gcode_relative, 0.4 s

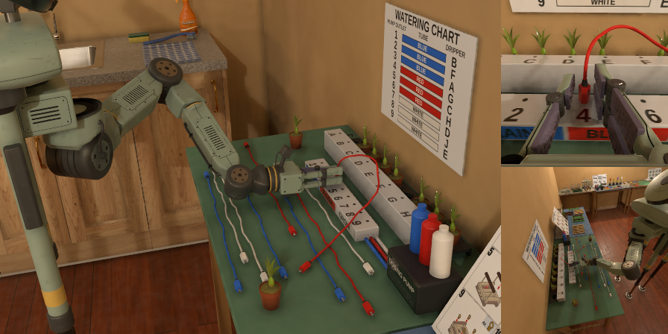R 815 -97 59, 98 -19 -6, -19 -98 0, 24. Base. Camera 134 -1215 720, 34 83 -44, 91 -41 -6

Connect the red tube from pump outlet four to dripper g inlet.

G91 G1 X-34.4 Y6.1 Z13.1 A-0.6 B2.0 C1.4 S24.2
